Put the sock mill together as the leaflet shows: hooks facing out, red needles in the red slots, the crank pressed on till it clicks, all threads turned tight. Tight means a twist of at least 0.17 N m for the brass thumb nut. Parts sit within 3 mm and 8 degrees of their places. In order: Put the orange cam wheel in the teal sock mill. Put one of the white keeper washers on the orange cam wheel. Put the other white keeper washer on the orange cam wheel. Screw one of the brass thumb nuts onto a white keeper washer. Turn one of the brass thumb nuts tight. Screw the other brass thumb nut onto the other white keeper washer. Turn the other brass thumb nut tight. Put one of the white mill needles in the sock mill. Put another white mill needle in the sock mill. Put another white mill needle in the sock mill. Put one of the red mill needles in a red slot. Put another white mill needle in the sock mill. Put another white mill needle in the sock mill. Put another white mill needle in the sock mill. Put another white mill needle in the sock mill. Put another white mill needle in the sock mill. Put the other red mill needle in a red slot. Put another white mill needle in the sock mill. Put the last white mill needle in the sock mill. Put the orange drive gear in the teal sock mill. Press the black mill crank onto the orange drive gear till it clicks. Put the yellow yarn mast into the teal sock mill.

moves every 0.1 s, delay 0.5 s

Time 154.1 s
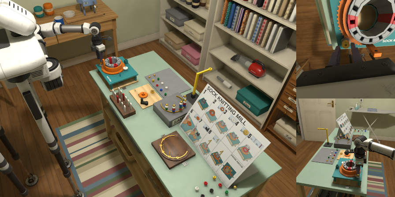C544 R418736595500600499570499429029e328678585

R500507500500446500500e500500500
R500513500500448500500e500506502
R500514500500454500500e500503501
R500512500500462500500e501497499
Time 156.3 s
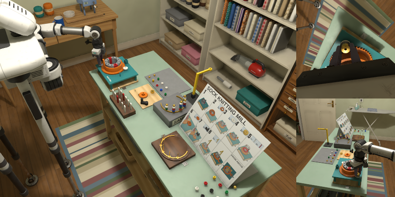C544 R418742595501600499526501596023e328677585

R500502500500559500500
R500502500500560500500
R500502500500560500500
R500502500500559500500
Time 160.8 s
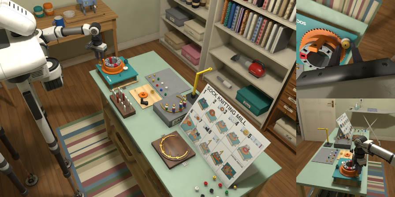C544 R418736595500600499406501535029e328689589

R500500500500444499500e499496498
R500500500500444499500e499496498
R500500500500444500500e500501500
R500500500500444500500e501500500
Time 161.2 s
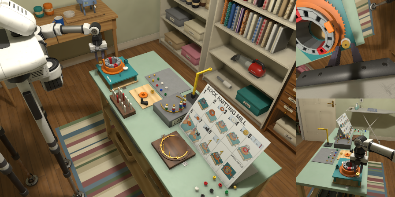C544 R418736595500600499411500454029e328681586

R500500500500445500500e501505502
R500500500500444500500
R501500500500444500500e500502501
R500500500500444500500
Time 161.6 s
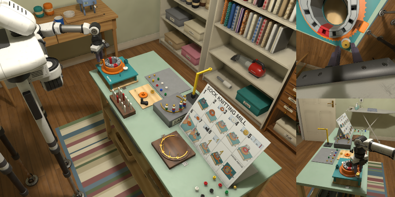C544 R417736595501600499474499403029e328677585

R500500500500444500500e500500500
R500500500500444500500e500501500
R500500500500444500500e500505502
R500500500500444500500e500502501
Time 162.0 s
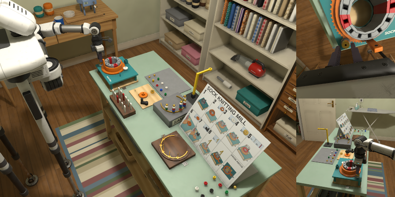C544 R418736595501600499554499416029e328678585

R500502500500445500500e500498499
R500505500500445500500e500503501
R500509500500447500500e501502501
R500514500500451500500
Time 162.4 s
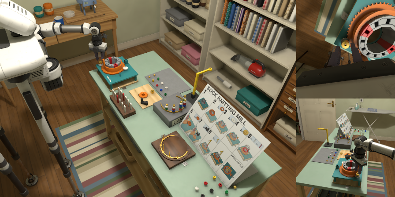C544 R418736595501600499599499483029e328678585

R499513500500458500500
R500509500500467500500
R500505500500477500500
R500502500500486500500
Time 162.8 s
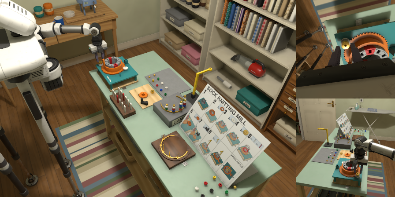C544 R418737595501600499579500561029e328679585

R500500500500494500500
R500500500500498500500
hold
hold
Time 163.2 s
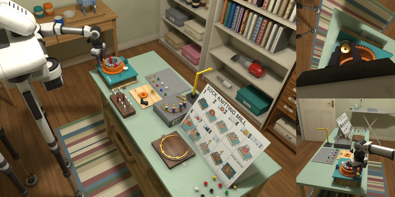C544 R418742595501600499534501594029e328676584

R500500500500500500486
hold
hold
hold
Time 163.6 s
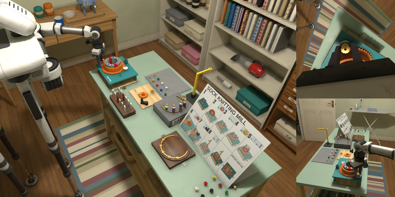C544 R418743595501600499525501597029e328674584

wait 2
R500500501500503500500
R500500501500514500500
R500500500500527500500
R500500500500542500500
R500500500500554500500e499521507
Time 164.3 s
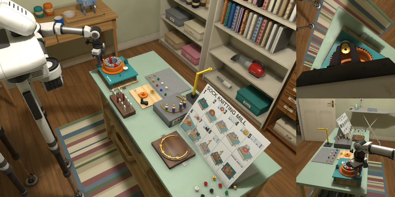C544 R418743595501600499525501597023e328674584

R500501500500558500500
R500501500500559500500
R500501500500559500500
R500501500500559500500
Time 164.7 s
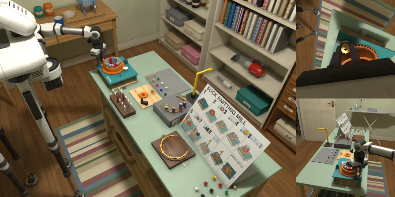C544 R418743595501600499551501586023e328676585

R500501500500559500500e501519505
R500501500500559500500
R500501500500559500500
R500501500499560500500
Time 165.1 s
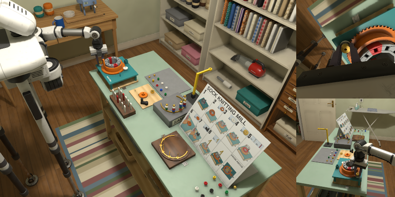C544 R418743595501600499598500517023e328684587

R500501500499560500500
R500501499500559500500
R500501500500559500500e501498500
R500501500499559500500
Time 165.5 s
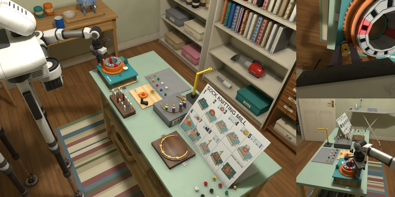C544 R418743595501600499576499435023e328692589

R500501500499559500500
R500501500499559500500e499496499
R500501500499559500500
R500501500499559500500
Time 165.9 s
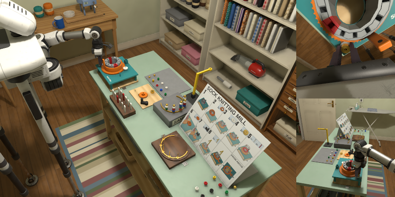C544 R418743595500600499499499400023e329697591

R500501500499560500500e500506501
R500501500500560500500e500494499
R500501500500559500500
R500501500500559500500e500505501
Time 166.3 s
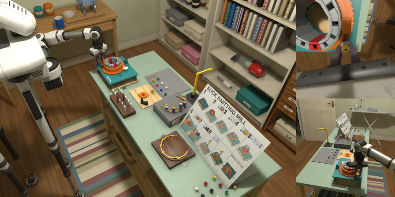C544 R418743595500600499422500437023e328696590

R500501500500559500500e500501500
R500501500499557500500e500494499
R500501500499548500500
R500501500500536499500
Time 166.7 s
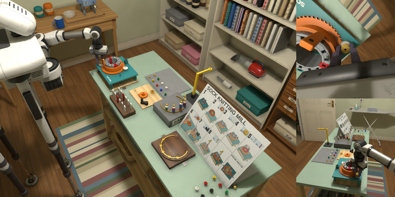C544 R418743595500600499402501520023e329697590

R500501500500520499500
R500501500500507500500
hold
hold
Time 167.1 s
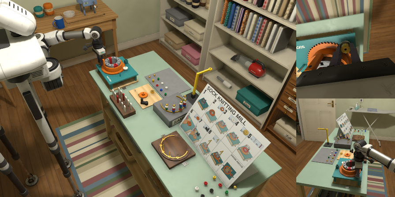C544 R418743595500600499450501587023e329697590

R500501500500500500510
R500501500500500500506
hold
hold
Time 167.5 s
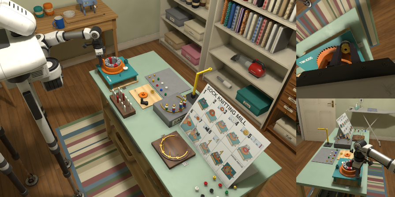C544 R418743595501600499474501596023e329698591

R500494500
R500485499
R500482499500496500500
R500487500499488500500
R500493501500476500500
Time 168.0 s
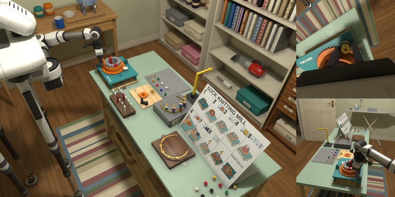C544 R418743595500600499474501597029e329698591

R500497501500462500500e498484496
R500499500500452500500
R500500500500446500500
R500501500500444500500
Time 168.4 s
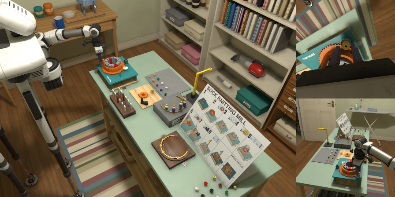C544 R417737595500600499470501595029e329696590

R500500500500444500500
R500499500500445500500
R500499501500444500500
R500500500500444500500
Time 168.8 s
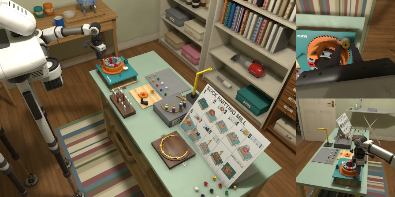C544 R417736595501600499421501562029e328690589

R500500500500444500500e500494498
R500500500500444500500
R501500500500444500500e500500500
R500500500500444500500e500500500
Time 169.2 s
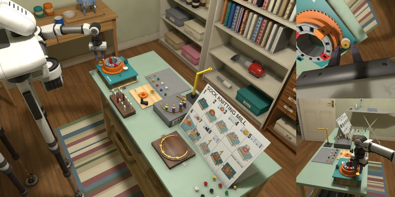C544 R418736595500600499401500484029e328682587

R500500500500444500500e499505502
R500500500500444500500e499501500
R500500500500445500500e500499499
R500500500500444500500e500500500
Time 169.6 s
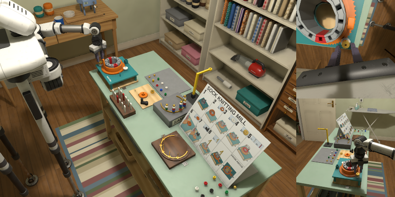C544 R417736595500600499446499416029e328677585

R500499500500444500500e500496499
R500500500500444500500e500501500
R500500500501444500500e500501500
R500500500500444500500e500503501
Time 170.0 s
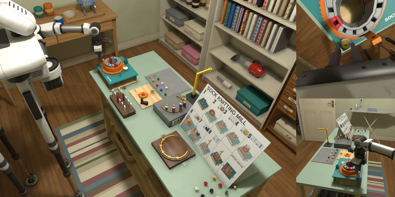C544 R418736595500600499526499403029e328678585

R500500500500444500500e500497499
R500501500500444500500e500502501
R500502500500445500500e500500500
R500507500500446500500
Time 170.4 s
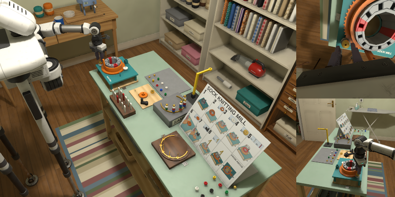C544 R417736595501600499589499454029e328678585

R500513500500448500500e501503501
R500514500500454500500e500511504
R500512500500463500500e500505502
R500507500500472500500
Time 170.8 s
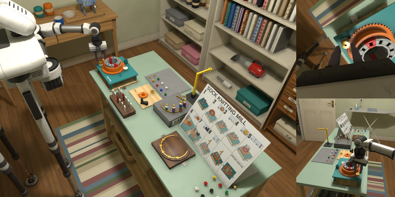C544 R417736595501600499594500534029e328678585

R500503500500482500500
R500501500500490500500
hold
hold
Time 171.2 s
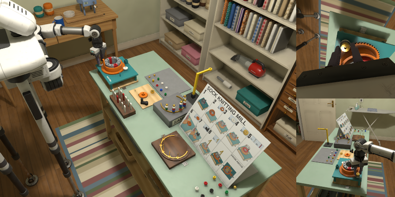C544 R418741595501600499548500588029e328679586

hold
R500500500500500500486
hold
hold
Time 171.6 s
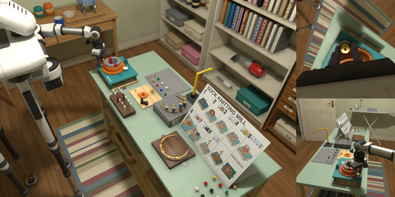C544 R418743595501600499525500597029e328678585

hold
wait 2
R500500501500507500500
R500500500500520500500
R500501500500534500500
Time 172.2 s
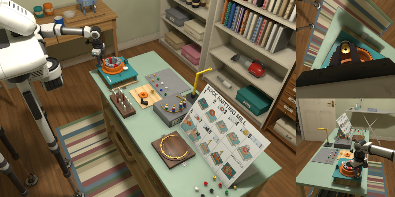C544 R418743595501600499525501597023e328677585

R500501500500547500500
R500501500500555500500e500520506
R500501500500557500500
R500501500500558500500
R500501500500558500500
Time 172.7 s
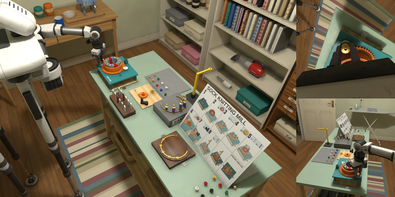C544 R418743595501600499538501593023e328679585

R500501500500557500500
R500501500500557500500e503519505
R500501500500558500500
R500501500500558500500
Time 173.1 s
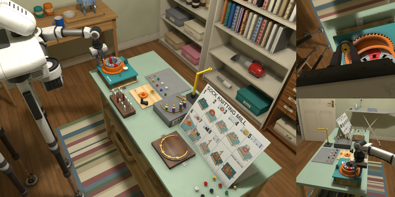C544 R418743595501600499591500541023e328686588

R500501500500558500500
R500501500500558500500e501505501
R500501500500557500500e500495499
R500501500500557500500
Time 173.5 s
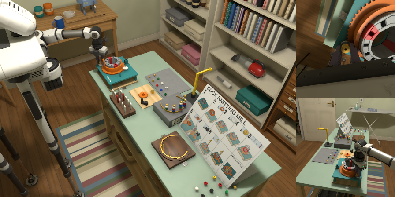C544 R418743595501600499591499458023e328693589

R500501500500558500500
R500501500500558500500e499495499
R500501500500557500500
R500501500500557500500
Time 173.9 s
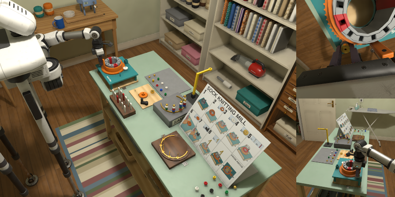C544 R418743595501600499527499404023e328697590

R500501500500558500500e500506501
R500501500500558500500e499495499
R500501500500558500500
R500501500500558500500
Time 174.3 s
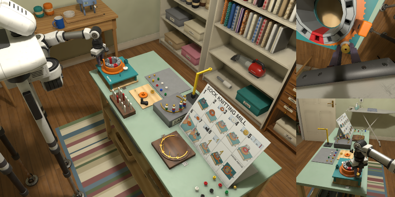C544 R418743595501600499445500416023e328696590

R500501500500558500500e500501500
R500501500499557500500e498491498
R500501500499551500500
R500501500500542500500
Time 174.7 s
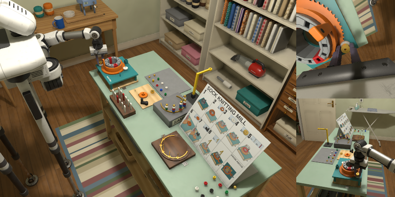C544 R418743595501600499401500486023e328697590

R500501500500528500500
R500501500500512500500
R500501500500503500500
hold
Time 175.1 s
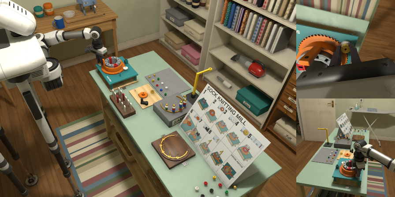C544 R418743595501600499425501566023e328696590

hold
R500501500500499500510
R500501500500499500506
hold
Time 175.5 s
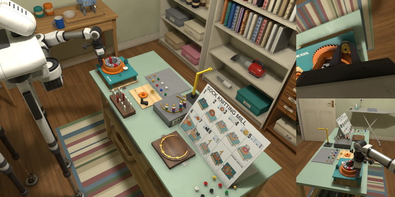C544 R418743595500600499459501591023e329698591

hold
R500495500
R500485499
R500482499500496500500
R500487500500489500500
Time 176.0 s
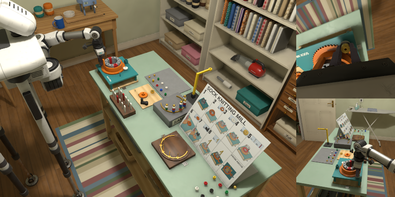C544 R417743595500600499459501591026e329698591

R500493501500477500500
R500497501500463500500
R500499500500452500500
R500500500500447500500
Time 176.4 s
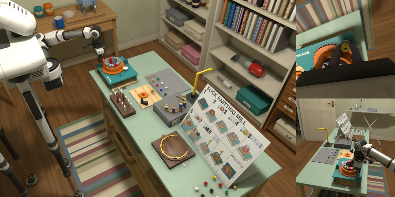C544 R417740595500600499459501591029e329697590

R500500500500445500500
R500500500500444500500
R500500500500444500500e498478493
R500500500500445500500
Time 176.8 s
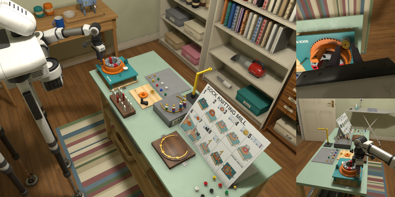C544 R417736595500600499431501572029e329692590

R500499500500445500500
R500500500500444500500e500494498
R500500501500444500500e499498499
R501500500500445500500e500500500
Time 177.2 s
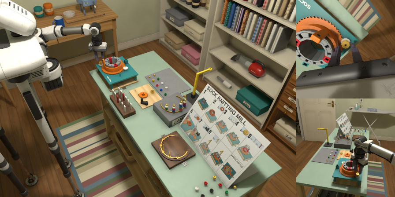C544 R417736595500600499400500500029e328686588

R500500500500444500500e500501500
R500500500500444500500e500503501
R500500500500444500500e499503501
R501500500501445500500
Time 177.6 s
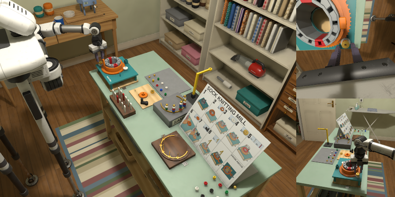C544 R417736595500600499432499426029e328678585

R500500500501445500500e500500500
R500499500500444500500
R500500500500444500500e500503501
R500500500500444500500e500503501
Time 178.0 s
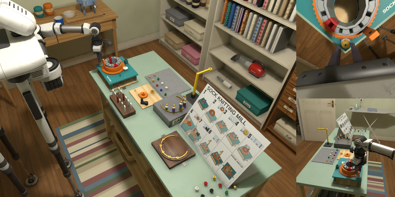C544 R417736595500600499509499400029e328678585

R500500500500445500500e499501500
R500500500500446500500e500499500
R500503500500449500500
R500508500500453500500e500500500
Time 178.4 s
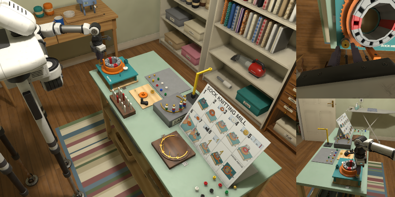C544 R418736595501600499579499439029e328677585

R499512500500459500500e499510503
R500515500500466500500e499509503
R500512500500475500500e501502501
R500507500500483500500
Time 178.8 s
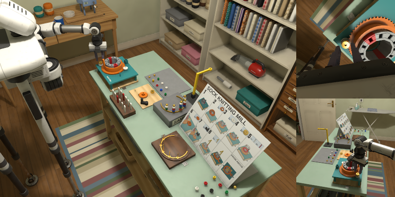C544 R418736595500600499599500516029e328678585

R500503500500490500500
hold
hold
R500500500500500500486
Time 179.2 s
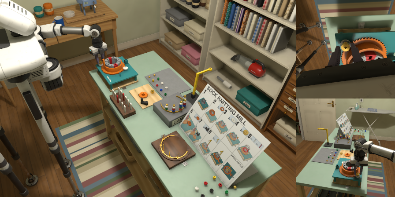C544 R417741595501600499571500570029e328680586

hold
hold
hold
hold
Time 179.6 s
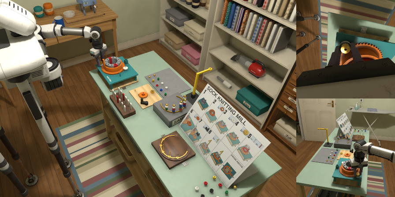C544 R418743595501600499558500581029e328679586

hold
R500499501500503500500
R500500500500513500500
R500500500500526500500
R500500500500540500500
R500500500500551500500
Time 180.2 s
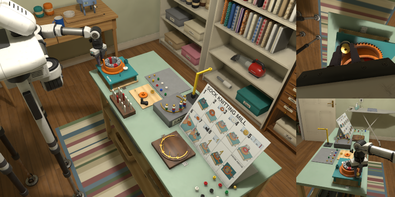C544 R417743595500600499558501581023e328679586

R500500500500555500490
R500500500500556500500e499519505
R500500500500556500500
R500500500500556500500
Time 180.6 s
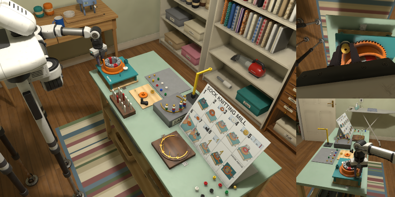C544 R417743595500600499573500568023e328681586

R500500500500556500500
R500500499499556500500
R500500499499556500500
R500500499500557500500
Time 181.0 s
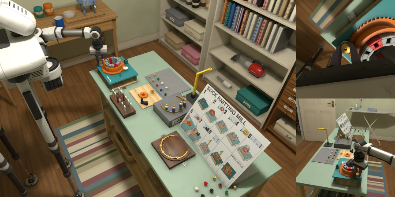C544 R418743595500600499600500497023e328688588

R500500500500557500500
R500500500499555500500e500499500
R500500500499547500500
R500500500500536500500
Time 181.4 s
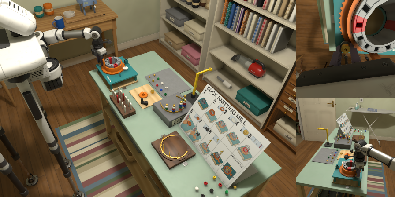C544 R418743595500600499565499424023e328694590

R500500500500520500500
R500501500500508500500
hold
hold
